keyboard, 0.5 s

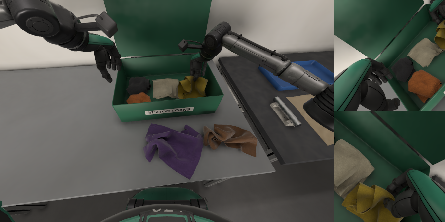R 128 387 472, 2 98 -20, -14 20 97, 0, tips 14 42 122, 21 57 125, 4 58 125, -13 53 122, -28 55 109. L -171 253 339, -1 100 1, -15 0 -99, 43, tips 15 -18 125, 21 -76 126, 4 -76 126, -13 -77 122, -28 -79 109. Base. Head 0 46. Camera 473, 0 81 59, 100 0 0

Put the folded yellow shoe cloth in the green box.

R> a5 f42 w39 k5 x1 middle 0 -1 0 L> x1
